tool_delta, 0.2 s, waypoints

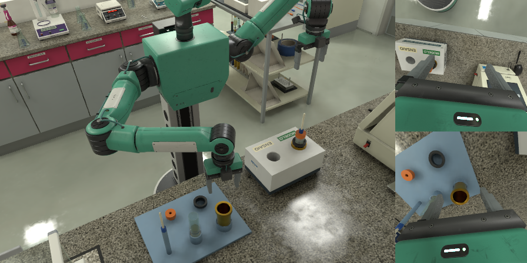R 29 807 683, -1 100 2, 97 0 23, 80. L 394 612 1122, 0 100 0, 90 0 43, 110. Base. Camera 981, -4 64 77, 100 7 0

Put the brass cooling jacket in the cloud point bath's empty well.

R471491525500499502500 L500500500500500500500 B500500500
